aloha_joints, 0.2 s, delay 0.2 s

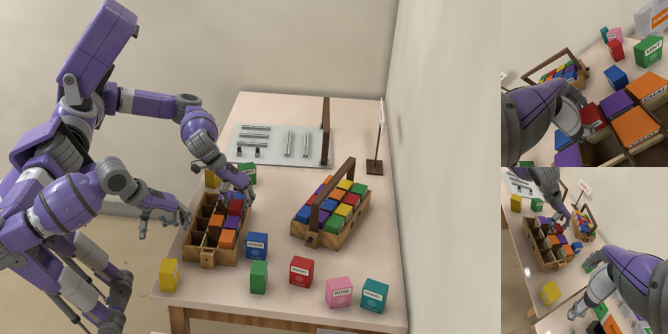R joints 142 108 -92 131 98 -75 2, 344 -356 222, -1 0 -100, 92 39 0, 92, tips 16 -6 124, 24 100 125, 7 101 126, -10 40 66. L joints 101 13 -82 99 42 -83 72, 526 -84 92, 0 -2 -100, -98 21 -1, 34, tips 15 -21 124, 23 -70 126, 6 -70 125, -10 -43 56. Torso joints 432. Base. Camera 521 -1425 1064, 3 85 -53, 100 -4 0
[1.767, 0.234, -1.432, 1.719, 0.725, -1.455, 1.250, 0.36, 0.015, -0.021, 0.124, 0.023, -0.070, 0.126, 0.006, -0.070, 0.125, -0.010, -0.043, 0.056, 2.475, 1.887, -1.607, 2.293, 1.713, -1.318, 0.038, 0.96, 0.016, -0.006, 0.124, 0.024, 0.100, 0.125, 0.007, 0.101, 0.126, -0.010, 0.040, 0.066, 0.432, 0.000, 0.000, 0.000]

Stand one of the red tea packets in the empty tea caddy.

[1.748, 0.234, -1.442, 1.714, 0.705, -1.440, 1.254, 0.20, 0.016, -0.041, 0.120, 0.022, -0.060, 0.123, 0.005, -0.060, 0.122, -0.010, -0.043, 0.056, 2.475, 1.887, -1.607, 2.293, 1.713, -1.318, 0.038, 0.96, 0.015, -0.006, 0.124, 0.023, 0.100, 0.125, 0.007, 0.101, 0.126, -0.010, 0.040, 0.065, 0.432, 0.000, 0.000, 0.000]
